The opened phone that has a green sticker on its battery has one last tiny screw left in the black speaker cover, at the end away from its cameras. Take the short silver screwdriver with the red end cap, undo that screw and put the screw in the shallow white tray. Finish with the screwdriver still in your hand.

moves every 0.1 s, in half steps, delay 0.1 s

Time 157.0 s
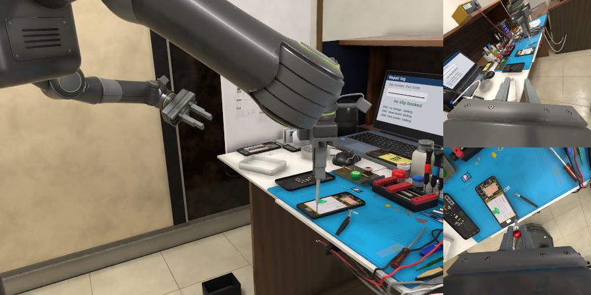C518 R551585438500600500507500400015e525523369 L487570514579537451439553441030e396530488

R500502500501398502500
R500502500500402500500
R498502501500416500500
R498502501500434500500
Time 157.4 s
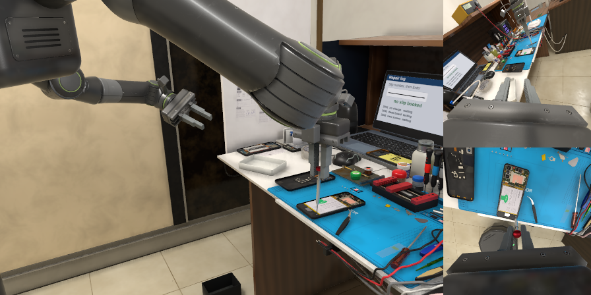C518 R551585438500600500572500431015e525523369 L487570514579537451439553441030e396530488

R498502501500462500500
R498500501500486500500
R497496499
R497492499500504500500
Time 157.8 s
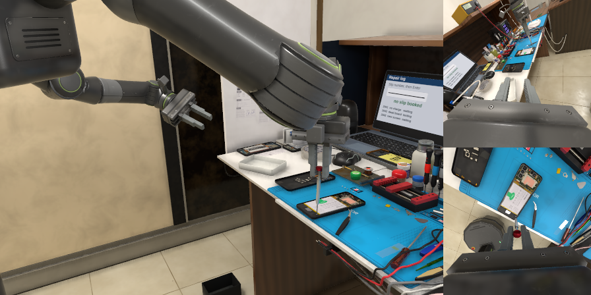C518 R551585438500600500586500449015e525523370 L487570514579537451439553441030e396530488

R497488499500528500500
R497488497500554500500
R496490495499580498500
R496494495499598498500
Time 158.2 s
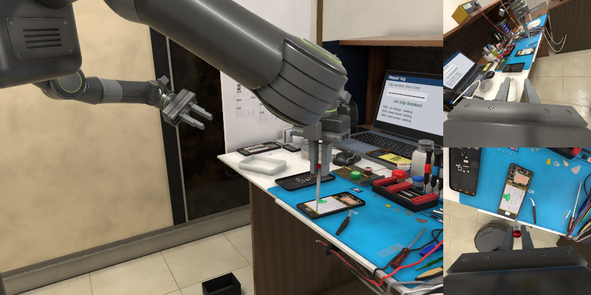C518 R551584438500600500568500427015e526522369 L487570514579537451439553441030e396530488

R496496495502606499500
R495496498502608499500
R493498499500608500500
R493498499500606500500
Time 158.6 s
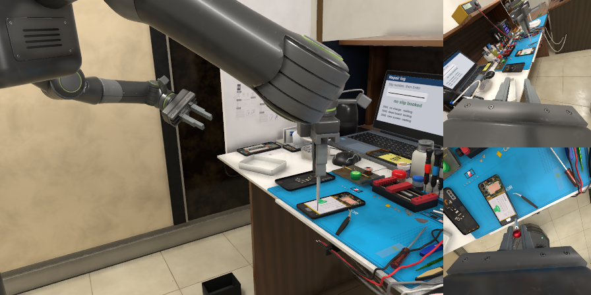C518 R551583438500600500494500400015e526521368 L487570514579537451439553441030e396530488

R493498499500608500500
R495498498500608500500
R494498500500608500500
R494498502499608498500
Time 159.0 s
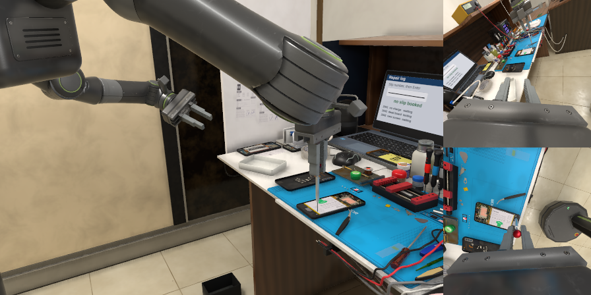C518 R550583438500600500423500436015e526521368 L487570514579537451439553441030e396530488

R496498501499608498500
R496496501500608500500
R496496501502606499500
R497498503502606499500
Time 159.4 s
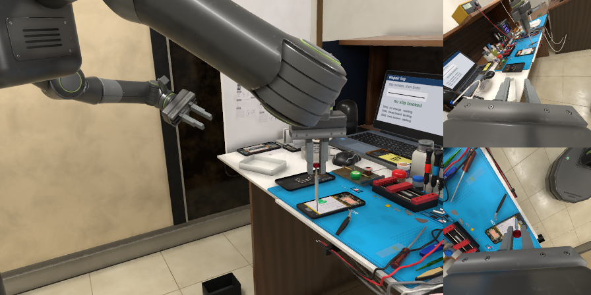C518 R549583438500600500401500513015e526522369 L487570514579537451439553441030e396530488

R499498503500608500500
R499498503500608500500
R499498503500608500500
R501498502500608500500
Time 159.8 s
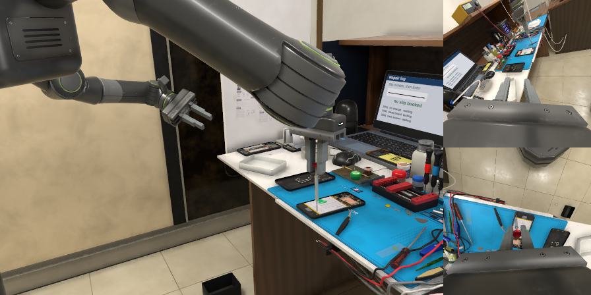C518 R549583439500600500442500581015e526523369 L487570514579537451439553441030e396530488

R500496500499608498500
R500496500501608497500
R502498499502606499500
R501498497500606500500
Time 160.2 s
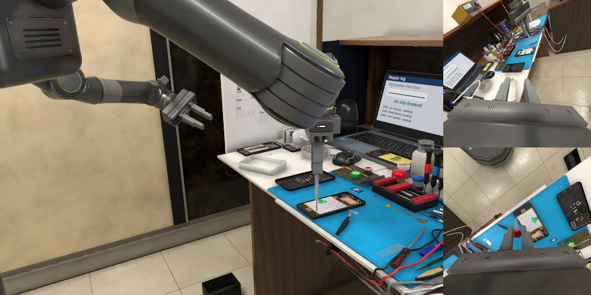C518 R550583440500600500520500598015e526523370 L487570514579537451439553441030e396530488

R501498497500608500500
R501498497501608497500
R500498496501608497500
R500500496500604500500
